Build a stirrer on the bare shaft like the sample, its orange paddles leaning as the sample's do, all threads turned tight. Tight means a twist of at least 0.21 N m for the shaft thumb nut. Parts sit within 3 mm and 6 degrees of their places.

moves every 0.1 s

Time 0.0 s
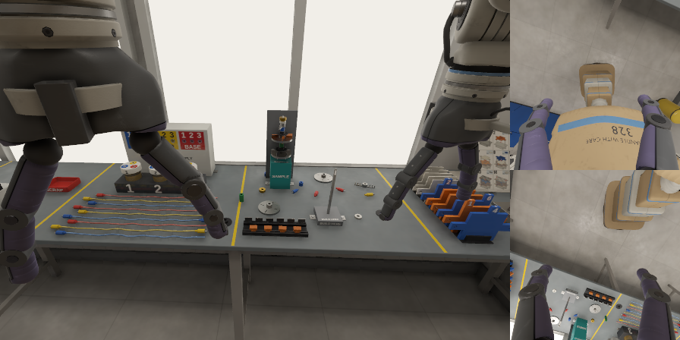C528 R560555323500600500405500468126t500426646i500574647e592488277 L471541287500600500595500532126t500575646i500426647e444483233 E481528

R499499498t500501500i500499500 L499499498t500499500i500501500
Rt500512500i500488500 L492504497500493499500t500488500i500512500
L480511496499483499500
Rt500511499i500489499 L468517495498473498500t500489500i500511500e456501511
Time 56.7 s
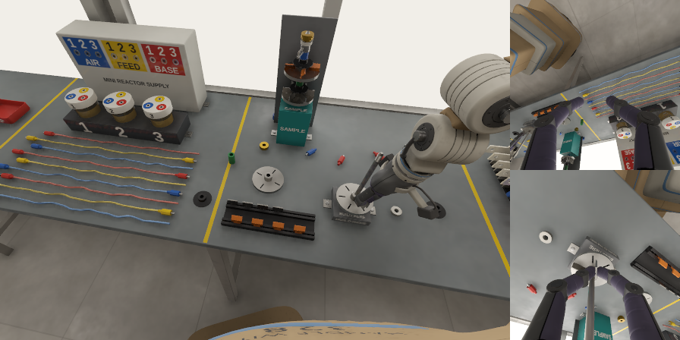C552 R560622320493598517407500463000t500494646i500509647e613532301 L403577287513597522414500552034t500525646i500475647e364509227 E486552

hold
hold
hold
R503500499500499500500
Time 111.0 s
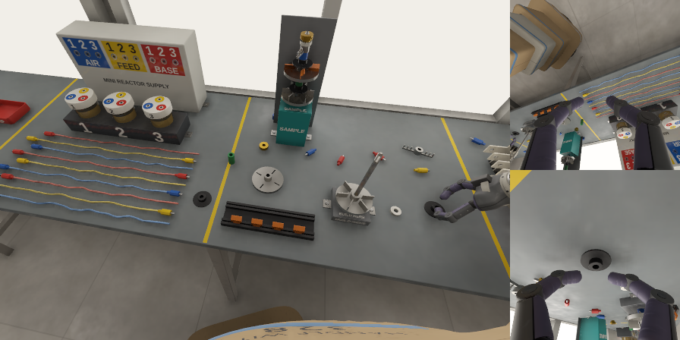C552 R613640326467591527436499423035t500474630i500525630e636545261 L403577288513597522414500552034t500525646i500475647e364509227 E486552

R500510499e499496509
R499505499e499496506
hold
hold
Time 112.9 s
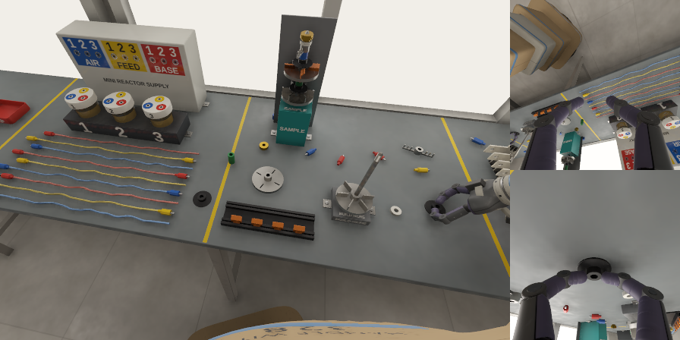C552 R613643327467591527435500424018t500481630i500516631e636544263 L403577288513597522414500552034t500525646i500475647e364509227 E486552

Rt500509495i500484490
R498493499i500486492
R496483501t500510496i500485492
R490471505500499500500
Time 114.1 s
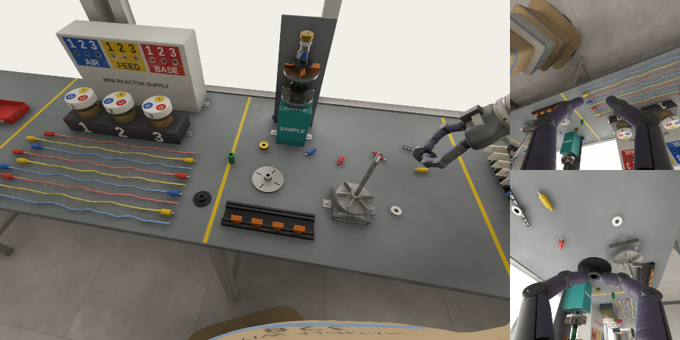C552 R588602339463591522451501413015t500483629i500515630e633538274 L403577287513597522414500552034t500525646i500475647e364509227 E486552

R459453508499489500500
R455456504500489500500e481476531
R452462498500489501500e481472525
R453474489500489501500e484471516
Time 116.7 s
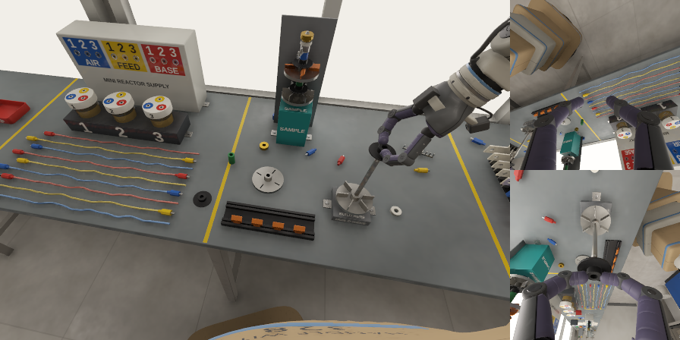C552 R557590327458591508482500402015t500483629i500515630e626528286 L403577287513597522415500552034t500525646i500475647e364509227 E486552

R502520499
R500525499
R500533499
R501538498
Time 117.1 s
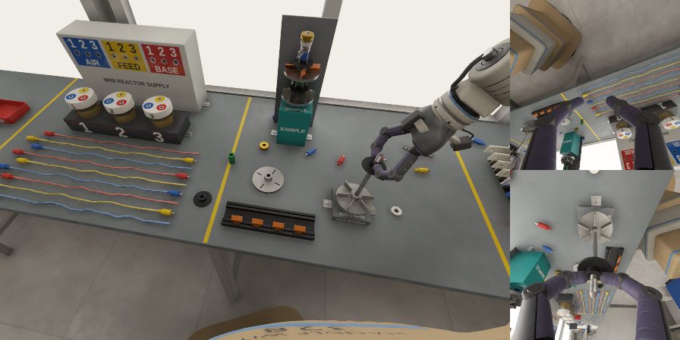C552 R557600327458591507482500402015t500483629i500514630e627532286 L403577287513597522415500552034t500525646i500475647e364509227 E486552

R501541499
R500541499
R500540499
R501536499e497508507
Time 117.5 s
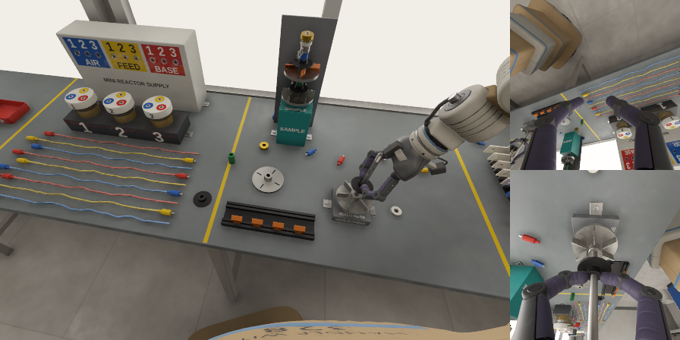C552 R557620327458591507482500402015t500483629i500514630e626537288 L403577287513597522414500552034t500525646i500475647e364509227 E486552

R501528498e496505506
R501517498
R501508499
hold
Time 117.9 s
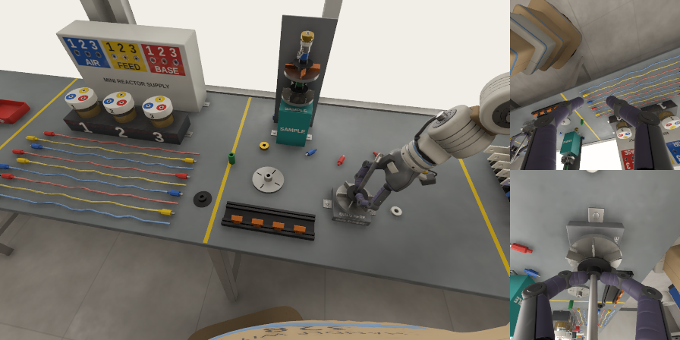C552 R558626327459591508482500402015t500483629i500514630e625539289 L403577287513597522414500552034t500525646i500475647e364509227 E486552

hold
hold
R500498499t500505498i500491496
Rt500500499i500499500
R500497499t500498500i500502500
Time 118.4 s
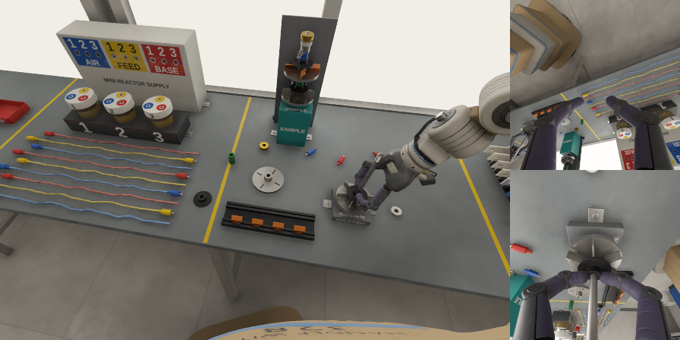C552 R557626327459591508482500402015t500483630i500514630e625539290 L403577287513597522414500552034t500525646i500475647e364509227 E486552

Rt500496500i500504500
R500497499t500490500i500511499
R501495499i500511499
R508488497t500495500i500508500
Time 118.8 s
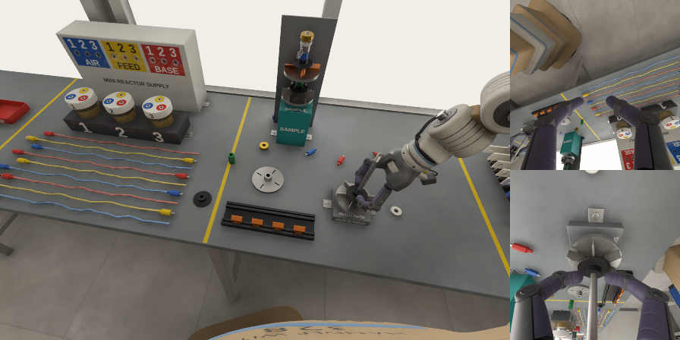C552 R557626327459591508482500402028t500476630i500521630e625539289 L403577287513597522414500552034t500525646i500475647e364509227 E486552

R516479496
R523468495500501500500
R524458495500502500500
R518449498500503500500
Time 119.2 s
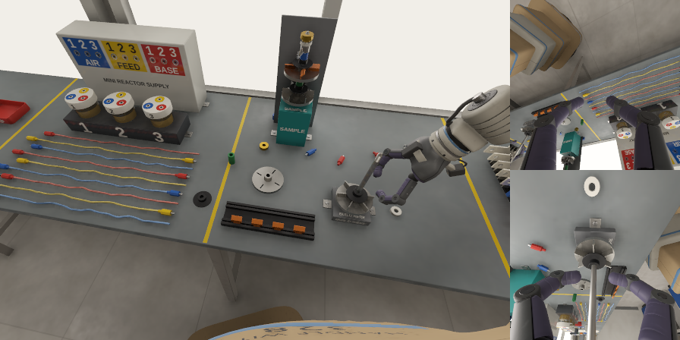C552 R566614326458590509481501402037t500473630i500526630e630538280 L403577287513597522415500552034t500525646i500475647e364509227 E486552

R509443501499504500500
R496440505499505499500
R485443509499506499500
R471452513500507500500
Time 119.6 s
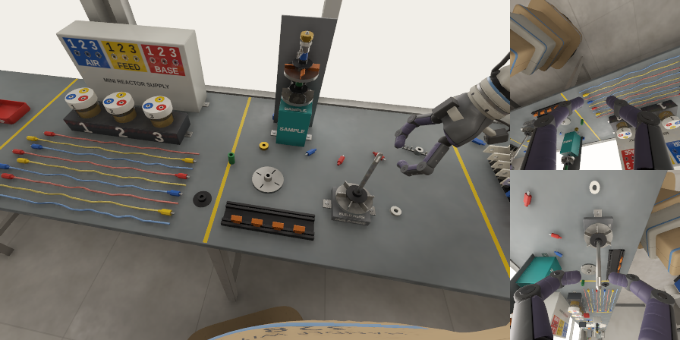C552 R566591328459591512474500404037t500473630i500526630e630532281 L403577288513597522414500552034t500525646i500475647e364509227 E486552

R460463517500507500500e476470531
R451480520500508500500e469471535
R448495522500509500500
R446509521500509500500
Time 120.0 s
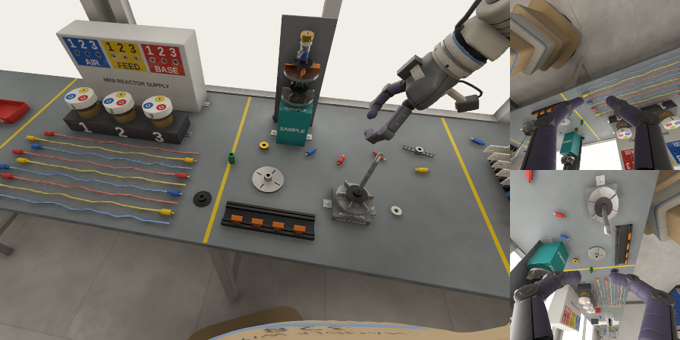C552 R547581336461591516463500407037t500473630i500526630e618521294 L403577287513597522414500552034t500525646i500475647e364509227 E486552

R447518521500509501500
R449524520501510501500
R451528519501511501500
R453531517501511501500
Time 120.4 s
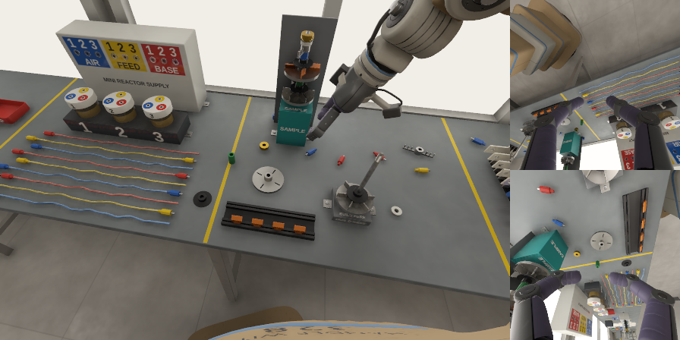C552 R526591345464591521450500413037t500473630i500526630e600521309 L403577287513597522414500552034t500525646i500475647e364509227 E486552

R454533517501512501500
R456535517501512501500
R457536517501512501500e449519517
R457538517501512501500e446520513
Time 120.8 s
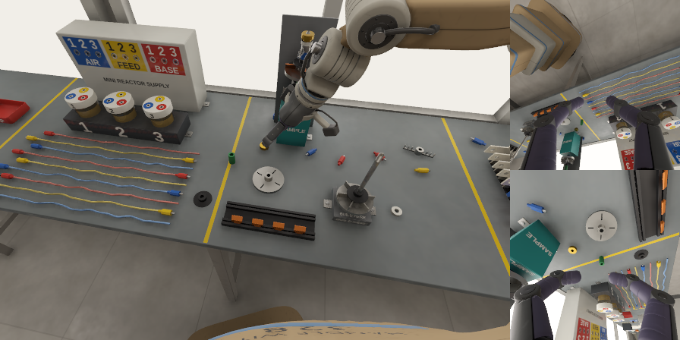C552 R507605353468591526436499423037t500473630i500526630e580528318 L403577287513597522414500552034t500525646i500475647e364509227 E486552

R457539517501513500500e443526509
R459538516501514500500e444528504
R461538515501513500500
R466534513502511501500
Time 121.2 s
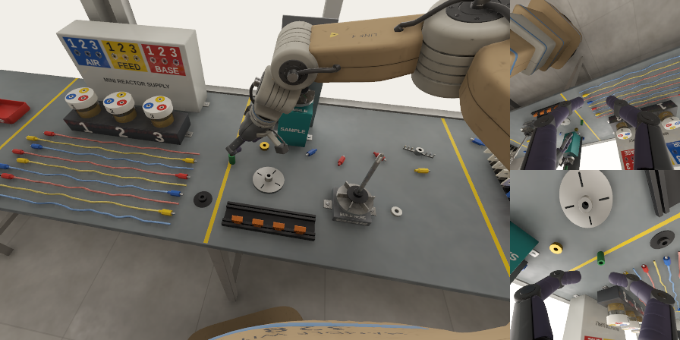C552 R490621360474591531423500436037t500473630i500526630e556538319 L403577287513597522414500552034t500525646i500475647e365509226 E486552

R474525511502510501500
R487514506
hold
hold
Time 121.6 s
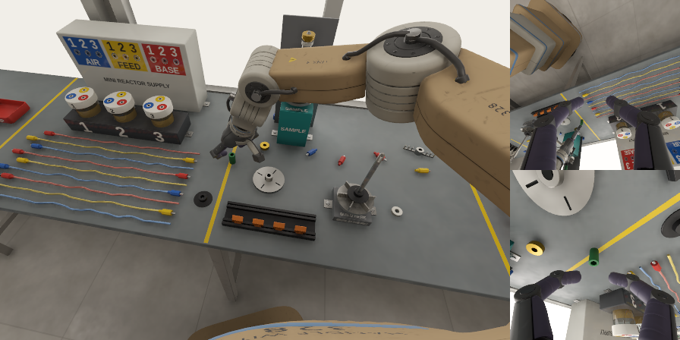C552 R482628363476591535418500443037t500473630i500526630e545544317 L404577287513597522414500552034t500525646i500475647e365509227 E486552

R503500499
hold
hold
hold
hold
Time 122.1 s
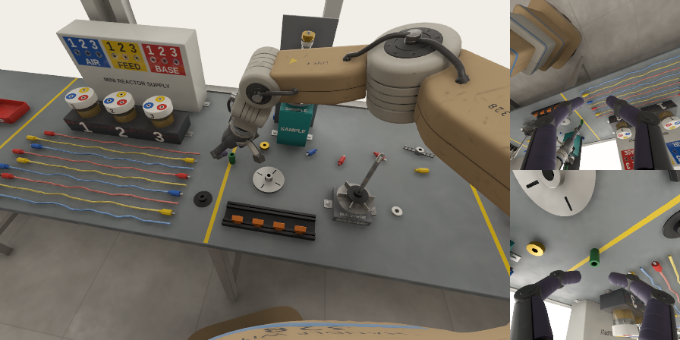C552 R482629363476591535418500443037t500473630i500526630e545544317 L404577287513597522414500552034t500525646i500475647e365509226 E486552

hold
hold
R502498499
hold
hold
R502499499
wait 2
R499507504
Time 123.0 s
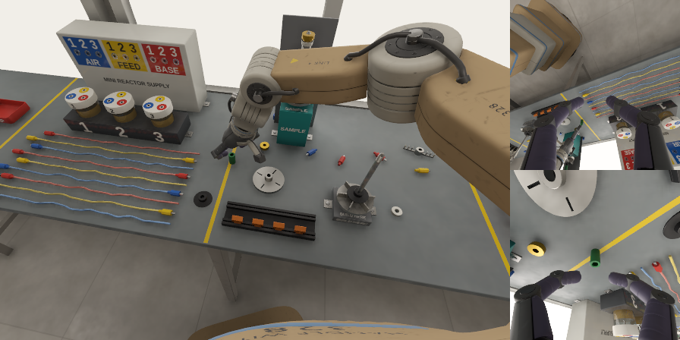C552 R483629364476590535418500443037t500473630i500526630e546544317 L404577287513597522414500552034t500525646i500475647e365509227 E486552

R497516508
R497520506
R499519503
R500515501
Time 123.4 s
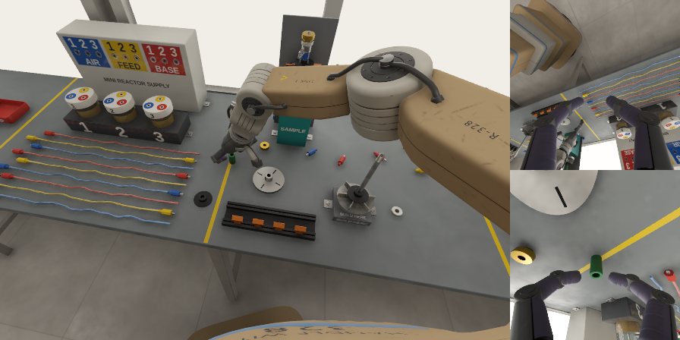C552 R481638366476591535418500443037t500473630i500526630e541550315 L404577287513597522414500552034t500525646i500475647e365509226 E486552

R501511499
hold
R502501498
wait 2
Rt500506500i500495500
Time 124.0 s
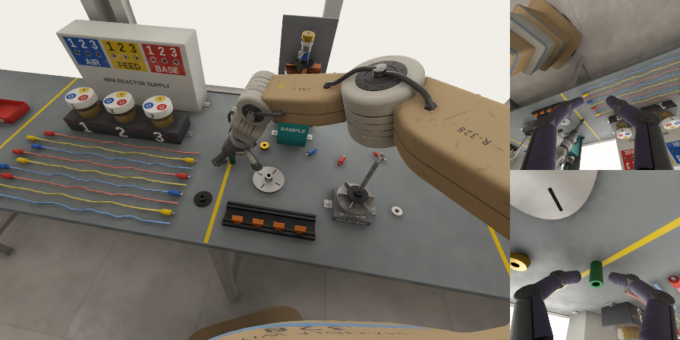C552 R481640366476591535418500443037t500473630i500526630e540553314 L404577287513597522415500552034t500525646i500475647e365509227 E486552

hold
hold
Rt500503500i500495500
Ri500495500
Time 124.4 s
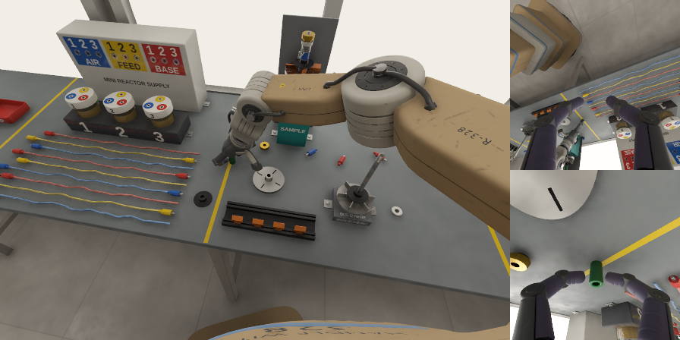C552 R481640366476591535418500443026t500479630i500521630e540553314 L404577287513597522414500552034t500525646i500475647e365509227 E486552

Ri500495500
Rt500502500i500495500
Rt500503500i500495500
Rt500504500i500495500
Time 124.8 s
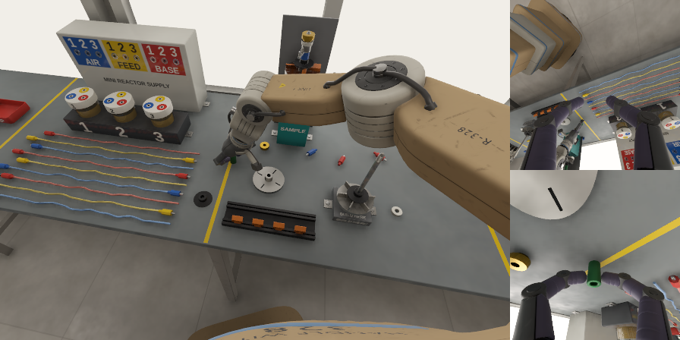C552 R481640366476591535418500443018t500481630i500516630e540553314 L404577287513597522414500552034t500525646i500475647e365509227 E486552

Rt500504500i500495500
Rt500500499i500498498
Rt500502498i500495497
R502497499t500504497i500492495
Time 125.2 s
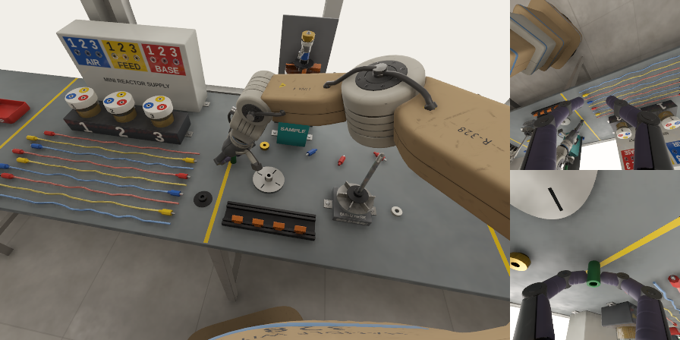C552 R481640366476591535418500443016t500482630i500514630e540553314 L404577287513597522414500552034t500525646i500475647e365509227 E486552

R505489497i500493496
R510479494t500505498i500492497
R523470488500499500500
R535464482500497500500t500505498
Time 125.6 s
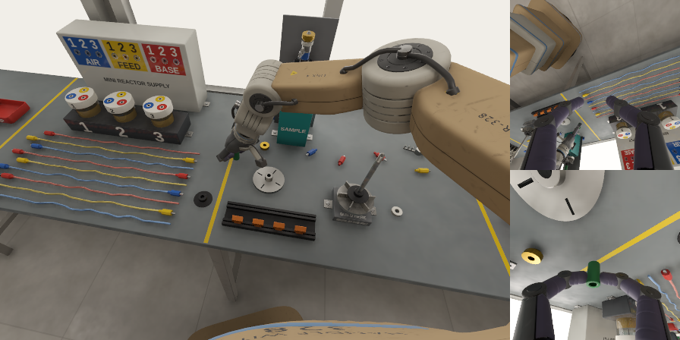C552 R485633364476590535418500442014t500483630i500513630e548547317 L404577287514597522415500552034t500525646i500475647e365509226 E486552

R543460478499495500500e554469510
R546460476499494500500e555469505
R547461476499492500500e556472498
R547461476499490500500
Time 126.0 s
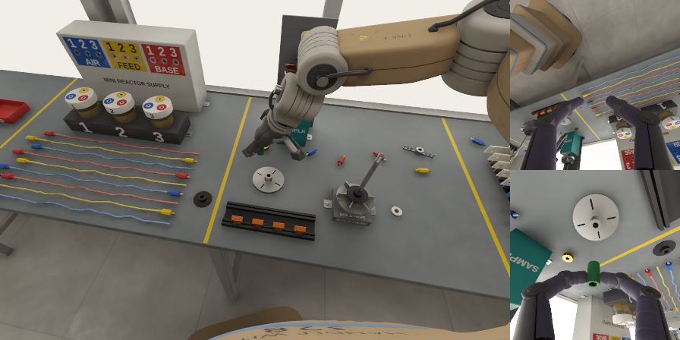C552 R500619356473590534422500437014t500483630i500513630e572535319 L404577287514597522415500552034t500525646i500475647e364509226 E486552

R548461476499488499500
R547462476499487499500
R548463476499485499500
R549464475499483500500
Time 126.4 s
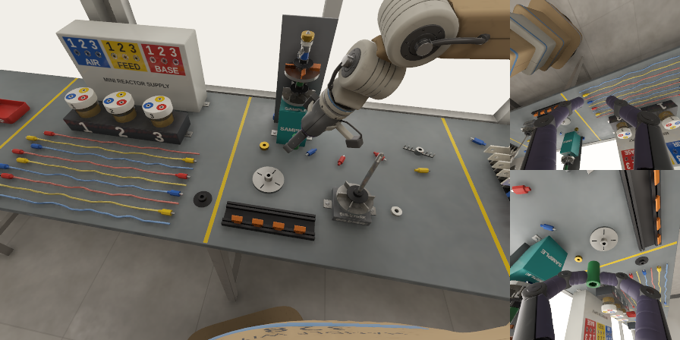C552 R522601345467590528437501423014t500483630i500513630e596526312 L403577287514597522415500552034t500525646i500475647e364509226 E486552

R549465476499482500500
R549466475499481499500
R551468475499479499500
R550473475499478499500
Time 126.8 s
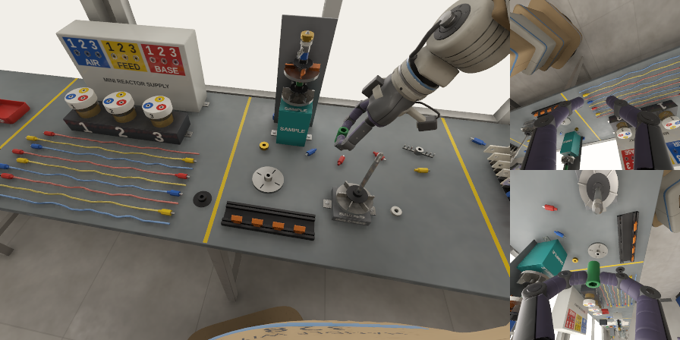C552 R542588335461590518459501409014t500483630i500513630e617524297 L403577287514597522415500552034t500525646i500475647e364509227 E486552

R546482478499480500500
R538491482498483500500
R522496489498490500500
R508498496
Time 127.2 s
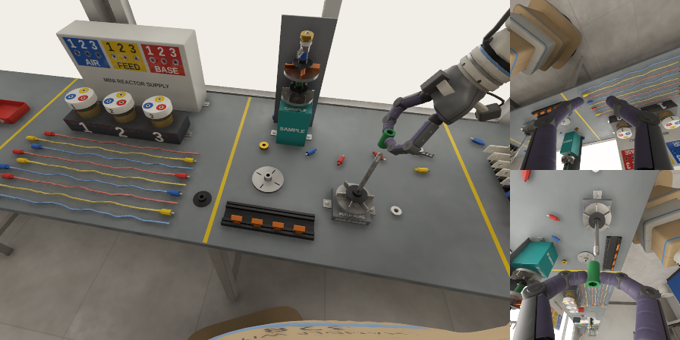C552 R557583328458590508481500402014t500483630i500513630e625527286 L403577287513597522415500552034t500525646i500475647e364509227 E486552

R501499499500499499500
hold
hold
hold
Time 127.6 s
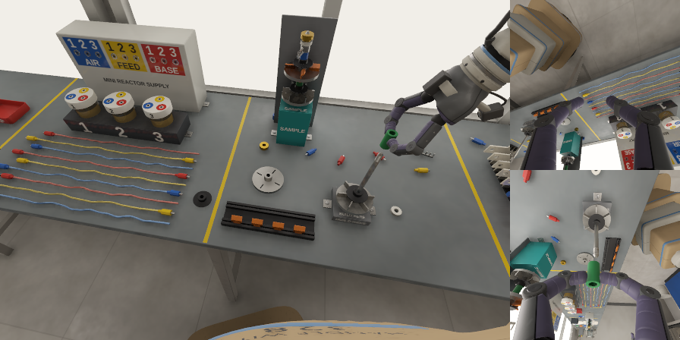C552 R558583328459591508482500402014t500483630i500513630e626527286 L403577287513597522414500552034t500525646i500475647e364509227 E486552

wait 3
R499498499
hold
hold
R499499499
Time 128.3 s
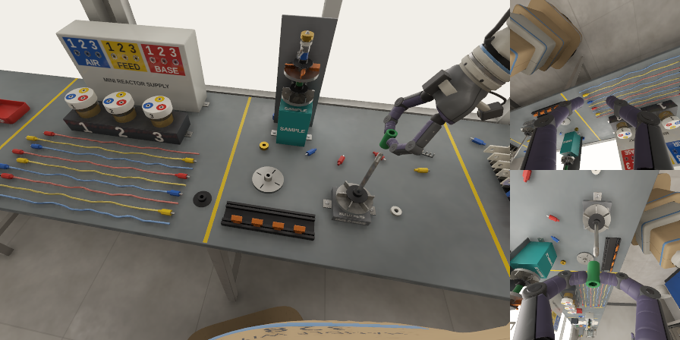C552 R557583328459591508482500402014t500483630i500513630e625527286 L403577287513597522414500552034t500525646i500475647e364509227 E486552

hold
R500500498
R501507497
R501514496
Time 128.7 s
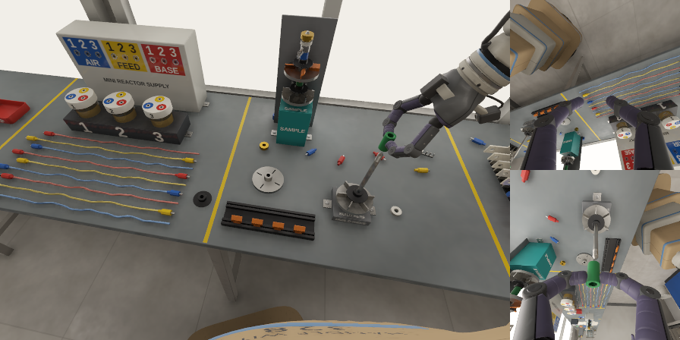C552 R558585327459591508482500402014t500483630i500513630e626528286 L403577287513597522414500552034t500525646i500475647e364509227 E486552

R501518496e503504497
R501520497
R500526499
R500534499
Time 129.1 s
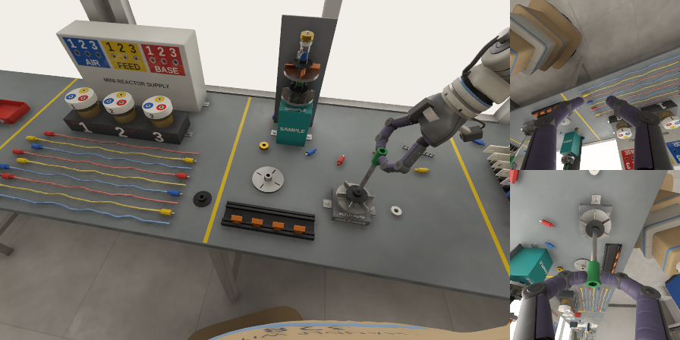C552 R558596327459591507482500402014t500483630i500513630e627530286 L403577287513597522414500552034t500525646i500475647e364509227 E486552

R500539499
R500541498
R500540499
R500538499
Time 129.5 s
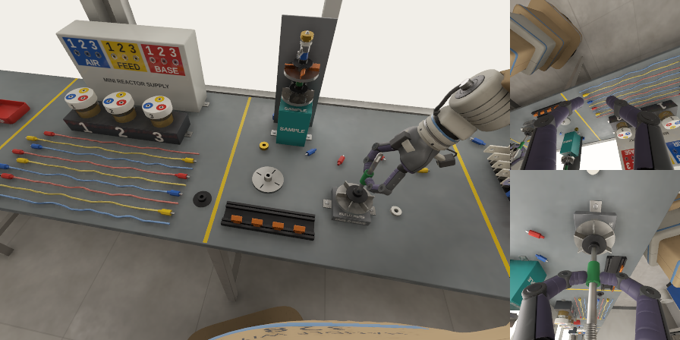C552 R558613327459591507482500402014t500483630i500513630e626536287 L403577287513597522414500552034t500525646i500475647e364509227 E486552

R500529499
R500519498
R500508499
hold
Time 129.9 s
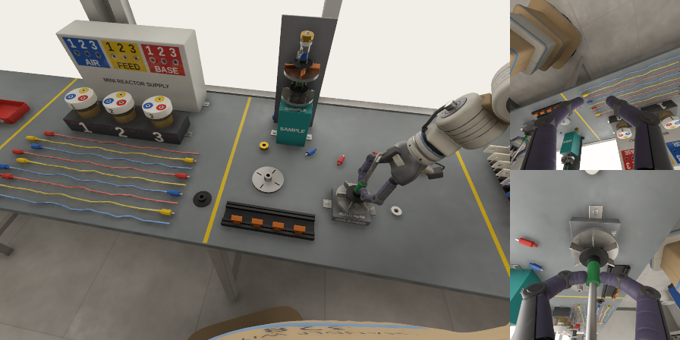C552 R558621327459591508482500402014t500483630i500513630e626539288 L403577287513597522414500552034t500525646i500475647e364509227 E486552

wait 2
Rt500503499i500496498
R500498499t500499500i500499500
R500497499t500498500i500502500
Rt500496500i500504500
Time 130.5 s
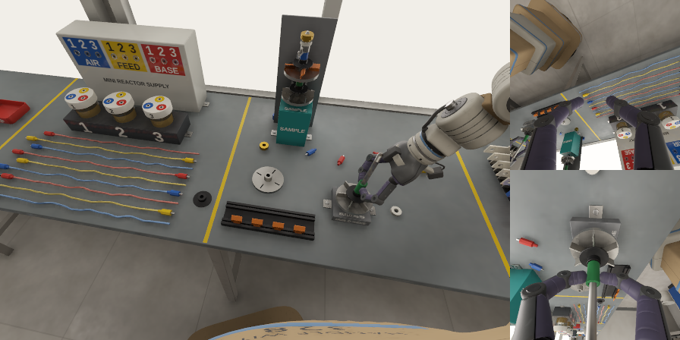C552 R558620327459591508482500402016t500481630i500514631e626539288 L403577287513597522414500552034t500525646i500475647e364509227 E486552

R500497499t500491500i500513500
R501496498t500489501i500514500
R509488497t500494501i500510500
R518478497t500499500
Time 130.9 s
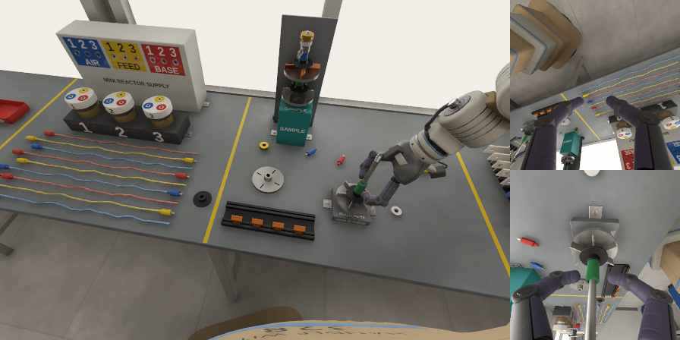C552 R559618326459591508482500402038t500471631i500526631e627538286 L403577287513597522414500552034t500525646i500475647e364509227 E486552

R527466500500502500500
R530458507500505500500
R523452520500507500500
R510451532499507500500e490481516
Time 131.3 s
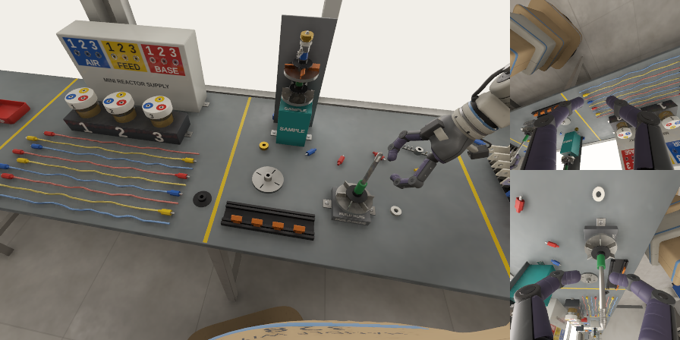C552 R570603330459590511476501403038t500473630i500527631e630536280 L403577287513597522415500552034t500525646i500475647e364509227 E486552

R492455541499507500500e479473531
R477464545500507499500e470472539
R462481540500507499500
R452497533500507500500
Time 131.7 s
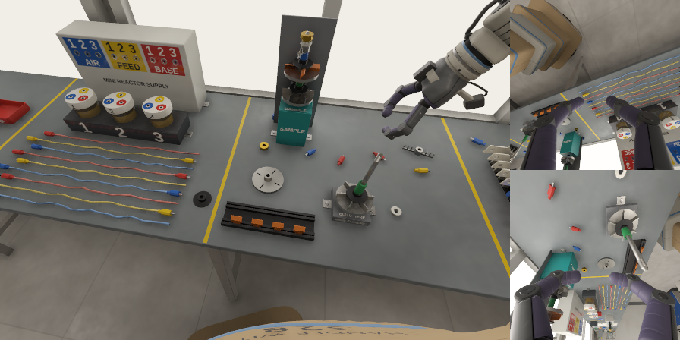C552 R562589348460591513467499406038t500473630i500527631e620526293 L403577287513597522414500552034t500525646i500475647e364509227 E486552

R447514522501507500500
R446526512501508500500
R446535504501508500500
R449538498501508501500
